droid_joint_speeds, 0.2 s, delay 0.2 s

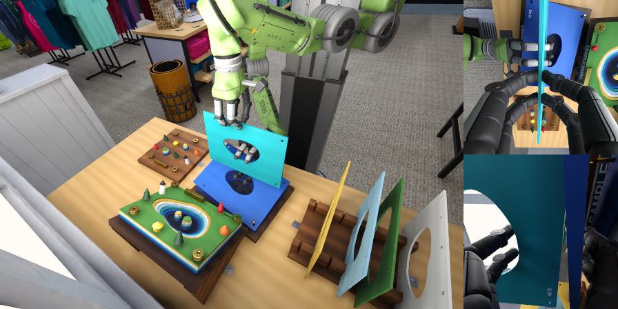R joints -43 4 -18 82 41 62 110, 526 -11 125, 99 0 17, 17 -2 -99, 66, tips 18 -41 147, 18 41 147, -18 45 147, -18 -41 146. L joints -28 7 84 22 118 150 -33, 506 -32 283, 0 0 -100, 100 0 0, 0, tips 18 6 145, 18 -7 146, -18 -7 145, -18 6 146. Torso joints 827. Base. Camera 873 235 622, -55 -44 -71, -54 83 -10

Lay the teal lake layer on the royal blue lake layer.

[-0.05, -0.08, 0.02, 0.15, 0.21, -0.06, -0.13, 0.48, 0.000, 0.000, 0.000, 0.000, 0.000, 0.000, 0.000, 0.000, 0.000, 0.000, 0.000, 0.000, 0.00, 0.00, 0.00, 0.00, 0.00, 0.00, 0.00, 1.00, 0.000, 0.000, 0.000, 0.000, 0.000, 0.000, 0.000, 0.000, 0.000, 0.000, 0.000, 0.000, 0.000, 0.000, 0.000, 0.00]
